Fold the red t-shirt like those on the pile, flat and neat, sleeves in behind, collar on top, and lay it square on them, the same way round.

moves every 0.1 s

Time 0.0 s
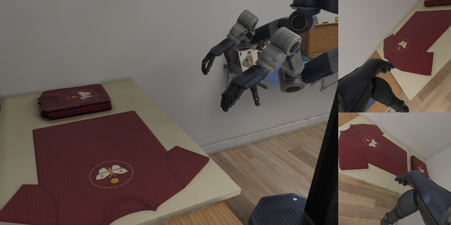C526 R553602563500600500402500482096t515488623i521606624m504606625r487607622l472604602e594586636 L559602479500600500598500518096t515512623i521394624m504394625r487393622l472396602e619598529

R501499499 L501500499
B502498501
B508494504
B517488508
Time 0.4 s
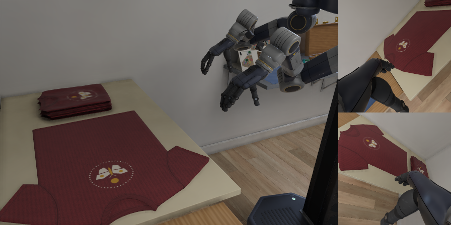C526 R551601563500600500402500481096t515488623i521606624m504606625r487607622l472604602e592586637 L558602479500600500598500519096t515512623i521394624m504394625r487393622l472396602e618598530

L498500501 B525481512
R497502502 B532475516
B538471519
B543467521
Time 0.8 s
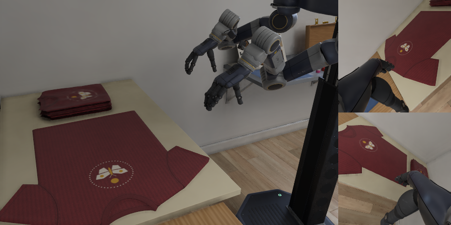C526 R533602565500600500403500476096t515488623i521606624m504606625r487607622l472604602e573586640 L544602482500600500597500524096t515512623i521394624m504394625r487393622l472396602e603598535

B548464523
B551462525
B552462526
B553461526
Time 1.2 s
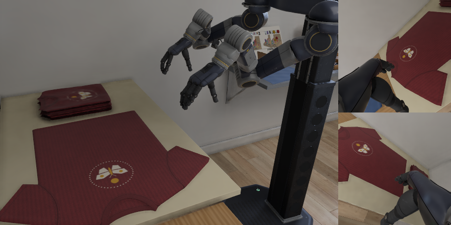C526 R506602566501600500405500469096t515488623i521606624m504606625r487607622l472604602e541586644 L523602484500600500595500531096t515512623i521394624m504394625r487393622l472396602e579598541

B552461525
B550463524
B546466523
B541469521
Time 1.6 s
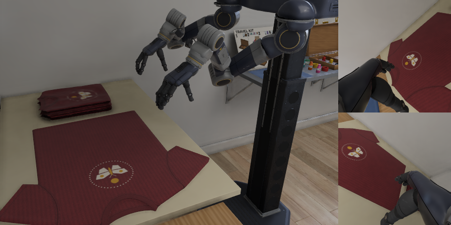C526 R480602566501600500408500462096t515488623i521606624m504606625r487607622l472604602e508586646 L503602485500600500592500538096t515512623i521394624m504394625r487393622l472396602e554598546

B536473518
B529478514
B521483511
B514489507
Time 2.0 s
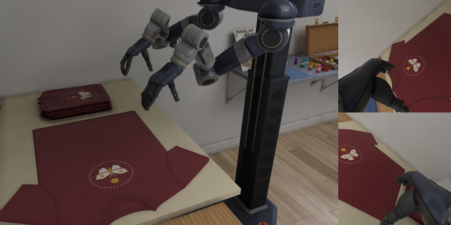C526 R466602564501600500409501458096t515488623i521606624m504606625r487607622l472604602e489586645 L493602484501600500591500542096t515512623i521394624m504394625r487393622l472396602e539598548

hold
hold
hold
hold
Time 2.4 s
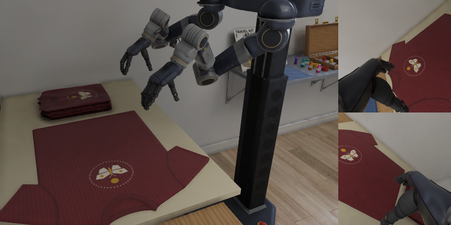C526 R466602564500600500409500458096t515488623i521606624m504606625r487607622l472604602e487586645 L493602484500600500591500542096t515512623i521394624m504394625r487393622l472396602e538598548

hold
hold
hold
hold
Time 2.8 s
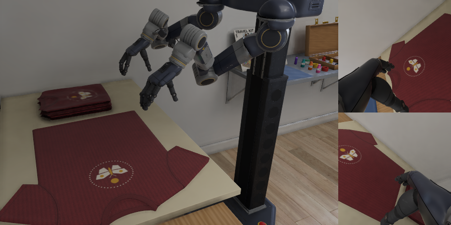C526 R465602564501600500409500458096t515488623i521606624m504606625r487607622l472604602e487586645 L492602484500600500591500542096t515512623i521394624m504394625r487393622l472396602e538598548

hold
R499505502t500507501i500493501m500492500r500493500l500495503 L502505496t500493501i500507501m500508500r500508500l500505503
R495512504t500512501i500488501m500488500r500488500l500491505 L502512493t500489501i500512501m500512500r500512500l500509505
R492517506t500512501i500487501m500488500r500488500l501491504 L503518490t500488501i500513501m500512500r500512500l501509504
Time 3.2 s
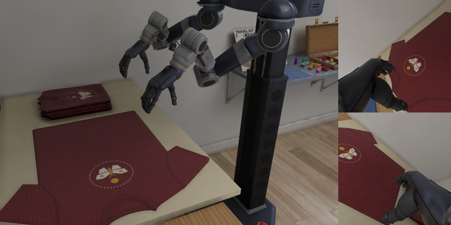C526 R464606565501600500409500458084t515497624i521595626m504597625r488597622l472598606e489588647 L493605482500600500591500542084t515503624i521405626m504403625r488403622l472402606e539599547

R490520509t500512500i500489500m500488500r500488500l501490504 L503521487t500488500i500511500m500512500r500512500l501510504
R489524510t500512500i500489500m500488500r500488500l500492503 L504524485t500488500i500511500m500512500r500512500l500508503
R487527511t500503500i500500499m500499500r500494500e517512513 L504527484t500497500i500501500m500501500r500506500
R485529512t500513500i500494500m500497500r500494500l500494501e518511513 L504531483t500487500i500506500m500503500r500506500l500506501
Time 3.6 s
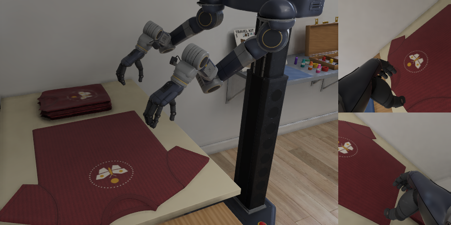C526 R458617570501600500409501458064t515508625i521587625m504587625r488585622l472588610e496594653 L494617476500600500591500542064t515493625i521414626m504413625r488415622l472412609e542605544

R485531513t500501500i500499500m500499500l500495500e519512511 L505533481t500499500i500500499m500501500l500505500
R484533513t501511499i500493500m500495499e519513509 L505534480t500489499i500506499m500505499
R483534514t500499500i500498500m500497500e518512508 L504534480t500501500i500502500m500503500
R483535514t500506500i500496500e516510506 L504535480500500501500t500493499i500505500
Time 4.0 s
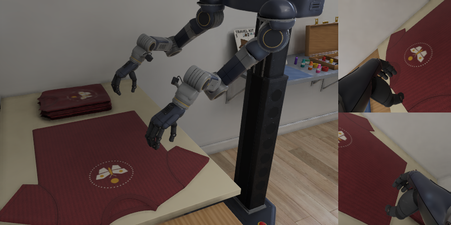C526 R450633576501600500409501458052t515515624i521581625m504583625r488582622l472584609e504599657 L495633467500600500591500542052t515485624i521419625m504417625r488418622l472416609e546610541

R483534514t499496500i500501500m500498500e514509504 L505535480t500503500i500500501m500502500
R484533514i500501500e512508502 L505534480t500503500i500499500
R484532513t500496500i500501500m500499500e509507501 L504533481m500501500
R485530512e506505499 L504531482
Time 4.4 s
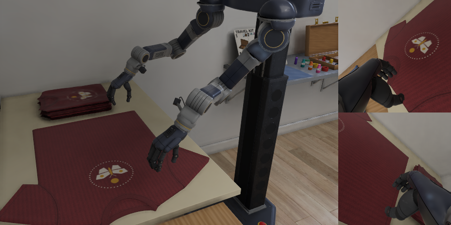C526 R442648582501600500409501458054t515513624i521581625m504582625r488582622l472584609e510603659 L497648458500600500591500542053t515487624i521419625m504419625r488418622l472416609e549614536

R486528512500501501500e505504499 L504528483
R488525510 L504525485
R490521509 L504522488
R493517507 L503518490
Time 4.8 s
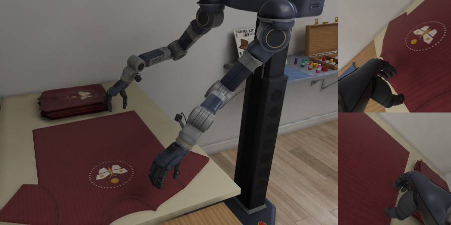C526 R436659587500600500409500459054t515512624i521581625m504582625r488582622l472584609e511604658 L498659452500600500591500542053t515487624i521419625m504419625r488418622l472416609e551616531

R495513505 L502513492e497499494
R497507503 L501506496
L501501499
hold
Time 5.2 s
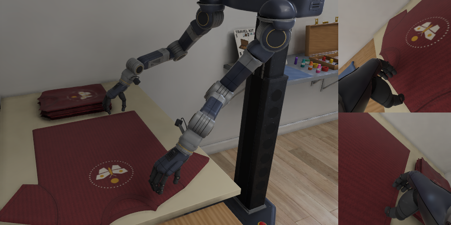C526 R435662588500600500409500459054t515512624i521581625m504582625r488582622l472584609e512605657 L498662450500600500591500542053t515487624i521419625m504419625r488418622l472416609e550616530

hold
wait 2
R502498499
L502499500
hold
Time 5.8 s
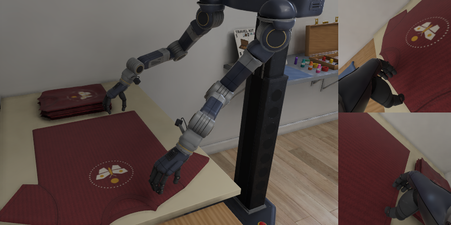C526 R435661588500600500409500459054t515512624i521581625m504582625r488582622l472584609e512605657 L498661451500600500591500542053t515487624i521419625m504419625r488418622l472416609e550616530

hold
hold
R501501500 L501502500
R501504500 L501504500
R501506500 L501506500
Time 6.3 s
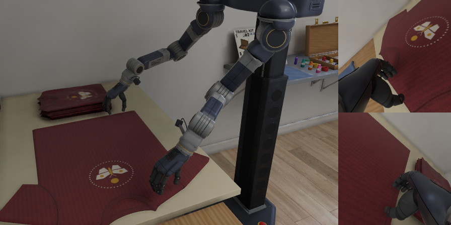C526 R435662588500600500409500459054t515512624i521581625m504582625r488582622l472584609e512605657 L498662451500600500591500542053t515487624i521419625m504419625r488418622l472416609e551616530

R501507500 L501507500500500501500
R501507500 L501508500
R501508500 L501508501
R501508500500500501500 L500508501
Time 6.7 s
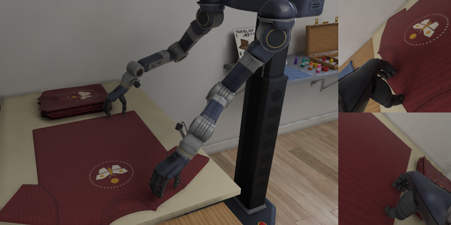C526 R435666588500600500409500459054t515512624i521581625m504582625r488582622l472584609e513607656 L498666451499600500591501542053t515487624i521419625m504419625r488418622l472416609e552617530

R501507500 L500508500500500501500
R501506501 L501506500
R501504500 L501504500
R501502500
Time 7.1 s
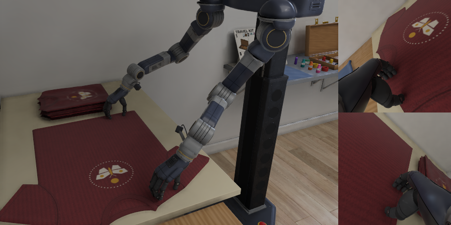C526 R435668588499600500409499458054t515512624i521581625m504582625r488582622l472584609e513608656 L498668451498600500591502542054t515487624i521419625m504419625r488418622l472416609e553617530

L501503500500500500500
R500502500 Lt500501500
hold
Rt500504500i500496500m500496500r500496500l500496500 Lt500496500i500504500m500504500r500504500l500504500
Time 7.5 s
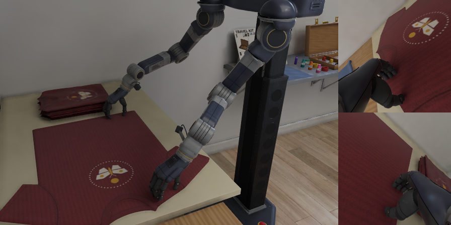C526 R435668588499600500409499458054t515512624i521581625m504581625r488582622l472584609e513607655 L498668451498600500591502542054t515488624i521419625m504419625r488418622l472416609e553617530

Rt500505500i500495500m500495500r500495500 Lt500495500i500505500m500505500r500505500
Ri500495500m500495500r500495500l500496500 Li500505500r500505500l500504500
Rt500505500i500495500m500495500r500495500l500496500 Lt500495500i500505500m500505500r500505500l500504500
Rt500505500i500495500m500495500r500495500l500495500 Lt500496500i500505500m500505500r500505500l500505500
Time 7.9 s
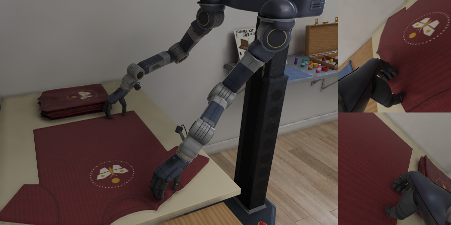C526 R435668588499600500409499458046t515515624i521576625m504576625r488576622l472578609e513607655 L498668451498600500591502542045t515484624i521424625m504424625r488424622l472422609e553617530

Ri500495500m500495500r500495500l500495500 Lt500496500i500505500r500505500l500505500
Rt500505500i500495500m500495500r500495500l500495500 Li500505500m500504500r500505500l500505500
Rt500505500i500495500m500495500r500495500l500495500 Lt500496500i500505500m500504500r500505500l500505500
Rt500505500i500494500m500495500r500495500l500495500 Lt500496500i500505500m500504500r500505500l500505500
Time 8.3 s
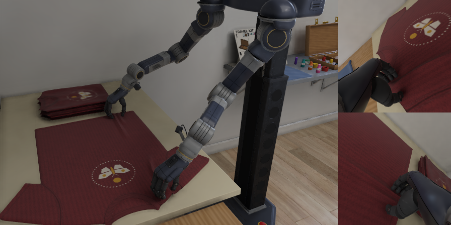C526 R435668588499600500409499458037t515518625i521570626m504570625r488569622l472572609e513607655 L497668451498600499591502542037t515481624i521429625m504429625r488431622l472428609e553617530

Rt500506500i500494500m500495500r500495500l501495500 Lt500501500i500505500m500504500r500505500l501505500
Rt500506500i500494500m500495500r500495500l501494500 Li500505500m500504500r500505500l501505500
Rt500506500i500494500m500495500r500495500l500495500 Li500505500m500504500r500505500l500505500
Rt500506500i500494500m500495500r500495500l500495500 Li500505500m500504501r500505500l500505500
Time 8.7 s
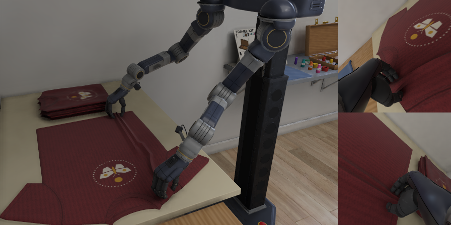C526 R435668588499600500409499458026t515523625i521563626m504564625r488563622l473565609e513607655 L497668451498600499591502542031t515481624i521434626m504434625r488437622l473435609e553617530

Rt500507500i500493500m500495500r500495500l500495500 Li500506500m500504501r500505500l500505500
Rt500507500i500493500m500495500r500494500l500494500 Li500506500m500505500r500505500l500506500
Rt500507499i500493499m500495500r500494500l500494500 Li500506500m500505500r500505500l500505500
Rt500508499i500492499m500495500r500494500l500494500 Li500507500m500505500r500505500l500506500
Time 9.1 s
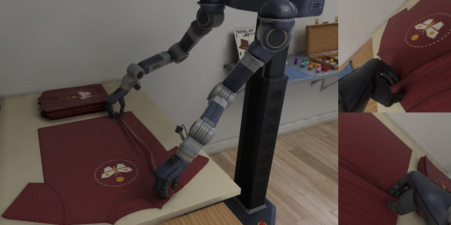C526 R435668588499600500409499458014t515528625i521556626m504558625r488556622l472558609e513607655 L497668451498600499591502542026t515481624i521440626m504440625r488444622l472442609e553617530

Ri500493499m500495500r500494500l500494500 Li500507499m500505500r500506500l500506500
Rt500506500i500494499m500495500r500494500l500494500 Li500507499m500505500r500506500l500506500
Rt500506500i500494499m500495500r500495499l500495500 Li500507499m500505500r500506500l500506500
Rt500502500m500495500 Lm500504500
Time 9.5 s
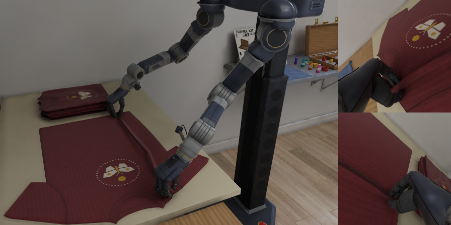C526 R435668588499600500409499458004t515532625i522551626m504552626r487548622l472550610e513608655 L497668451498600499591502542018t515481624i521448626m504447625r488451622l472449610e553617530

Rt500504499i499498499 Li500505499m500504500
Rt501517495i499493497m500496498r500499500 Lm500504500
Rt503529490i498487495m500493496 Lm500504500
Rt504537484i498483492m501491495 Lt501484498i499505498m500501499
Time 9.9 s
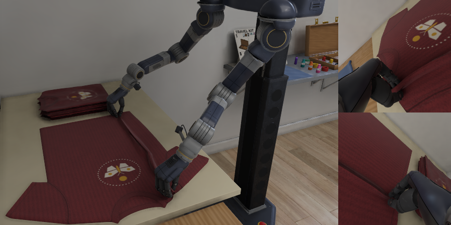C526 R435668588499600500409499458002t515533625i521548625m504550626r487547621l472549610e513607655 L497668451498600499591502542013t515481624i521453625m504452625r488453622l472452610e553617530

Lt502472494i498510496m500504498
Lt503464489i498515493m500506497
Lm500507497
Lt503471489i499515492m501508497
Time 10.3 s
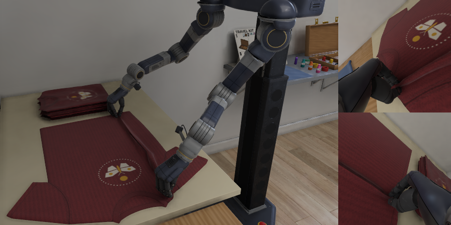C526 R435668588499600500409499459001t515534625i521549625m505551626r487547621l472549610e513608655 L498668451498600500591502542000t516469623i520455624m503454624r488453622l472452610e553617530

Lt503470488
Rt504535484
hold
L501503501i497516492m499508496
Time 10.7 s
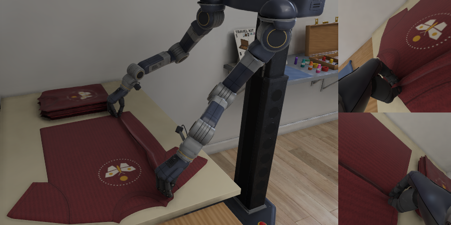C526 R435668588499600500409499459001t515534625i521549625m505551626r487547621l472549610e513608655 L498668451498600499591502542000t517469624i521453624m506454625r488453622l472452610e553617530

hold
hold
Lt502470488
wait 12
R500500500 L501500499
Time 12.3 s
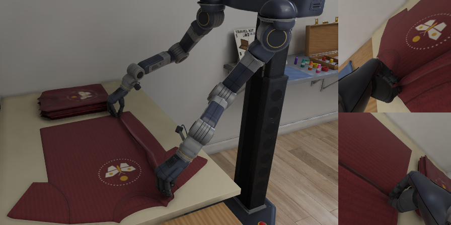C526 R435668588499600500409499459001t515534625i521549625m505551626r487547621l472549610e513608655 L498668451498600499591502542000t516468624i522453625m504454625r488453622l472452610e553617530

R500497500 L500497499500500500500
R499493499500500501500 L499493499
R498489499e495494503 L498489499
R498486499 L498487498500500501500t502470487
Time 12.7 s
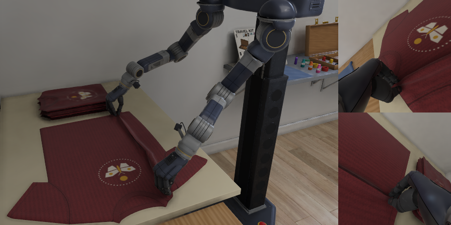C526 R434665587498600500409498459001t515534625i521549625m505551626r487547621l472549610e512606656 L496665450498600499591502542000t516468624i522453625m504453625r488453622l472452610e552617530

R498485498 L498486498
R498485498499500501500 L498486498e491494500
R498486498 L498486498
R498487499500500501500 L498487499500500501500
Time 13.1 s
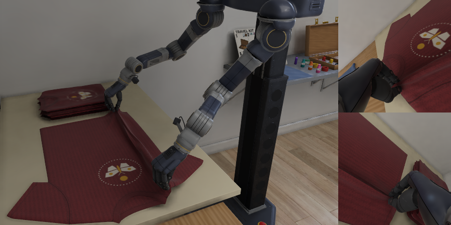C526 R432659587498600499409497459001t515534625i521549625m505551626r487547621l472549610e510604657 L495659450497600499591503542000t516468624i522453625m504453625r488453622l472452610e549615529

R498487498 L498488499
R499490499 L498490499
R500493499 L500493498
R500496499 L501496499
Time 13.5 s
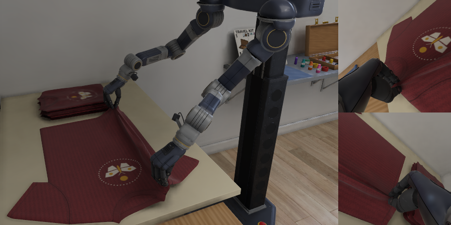C526 R431655586497600499409497459001t515534625i521549625m505551626r487547621l472549610e509603657 L494655449497600499591503542000t516468624i522453625m504453625r488453622l472452610e547614529

hold
hold
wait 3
L501500500499500500500
R500497500 L500498499
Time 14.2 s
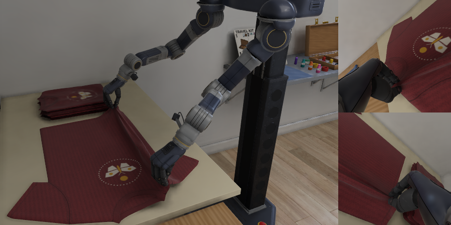C526 R431655586497600499409497459001t515534625i521549625m505551626r487547621l472549610e509603657 L494655449497600499591503542000t516468624i522453625m504453625r488453622l472452610e547614529

R499493499500500501500 L499494498
R497490498 L497491498500500501500
R495487497499500501500 L495488497
R494485497 L494485496500500501500
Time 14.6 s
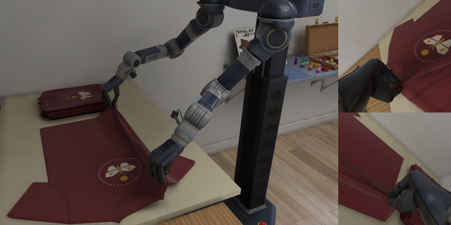C526 R429651585496600498409496459001t515534625i521549625m505551626r487547621l472549610e507602657 L492652448496600498591504542000t516468624i522453625m504453625r488453622l472452610e546612528

R494483496500499501500e489490500 L494483496
R493481496500499501500e488489500 L493480496499500501500
R492479496499500501500e488490498 L492479495499500502500
R491477496499500502500e488489498 L492478495
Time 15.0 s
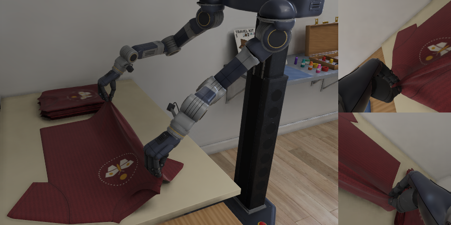C526 R425643584495600498409494458001t515534625i521549625m505551626r487547621l472549610e502598657 L488643446494600497591506542000t516468624i522453625m504453625r488453622l472452610e541609526

R491476495 L491477495500500501500
R490476495499500501500 L490476494499500501500e486486494
R490476495 L490476494499500502500e486485494
R490475495500500502500 L491475494
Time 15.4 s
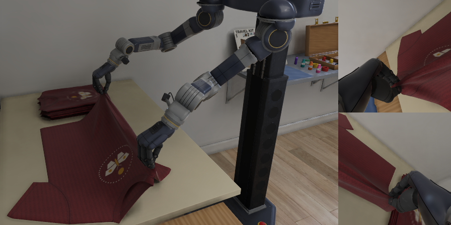C526 R420633581493600497409492458001t515534625i521549625m505551626r487547621l472549610e497592656 L483633444492600497591508542000t516468624i522453625m504453625r488453622l472452610e536603524

R490475495500500502500 L491475494500500501500
R490475495499500502500 L490475494499500502500
R490475496 L490476495
R491476496499500501500 L491477495499500501500
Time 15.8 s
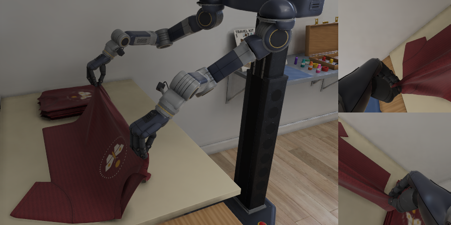C526 R415622579491599496410490458001t515534625i521549625m505551626r487547621l472549610e492587654 L478622442490599496590510542000t516468624i522453625m504453625r488453622l472452610e531598521

R491477496499500502500e489486495 L491478495499500502500
R491479495e489485495 L492479495
R492480496500500501500 L493480495500500501500
R494482497500500501500 L494482496500500501500
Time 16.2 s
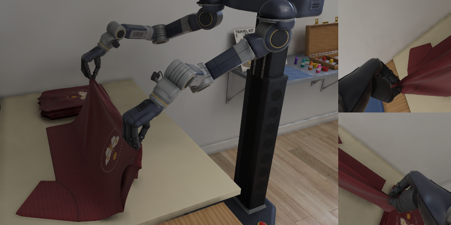C526 R411613577489599495410488459001t515534625i521549625m505551626r487547621l472549610e488581652 L474613439489599495590512541000t516468624i522453625m504453625r488453622l472452610e528592517

R495484497 L495484496
R495486497499500501500 L496486497499500501500e494489496
R496488498 L497489498
R499492499500500501500 L498493499500500501500
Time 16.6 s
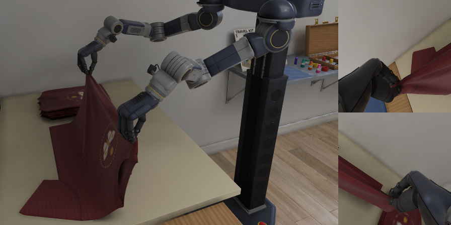C526 R408607576488599494410486459001t515534625i521549625m505551627r487547621l472549610e486578650 L471607438488599494590514541000t516468624i522453625m504453625r488453622l472452610e525588516

L500496499
R501498500
hold
hold
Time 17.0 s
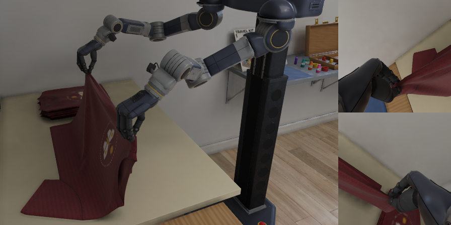C526 R408606576487599494410486459001t515534625i521549625m505551627r487547621l472549610e485578650 L471606438487599495590514541000t516468624i522453625m504453625r488453622l472452610e525588516

hold
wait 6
Re501513491
Re503525484
Re503527481
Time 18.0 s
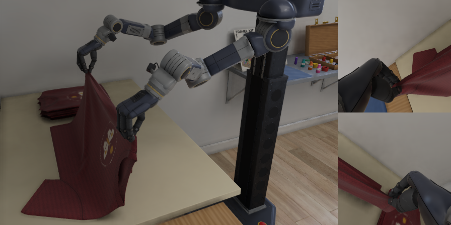C526 R408606576487599494410486459001t515534625i521549625m505551627r487547621l472549610e486584647 L471606438487599495590514541000t516468624i522453625m504453625r488453622l472452610e525588516

Re503524480
Re504523478
Re504521477
Re504519477
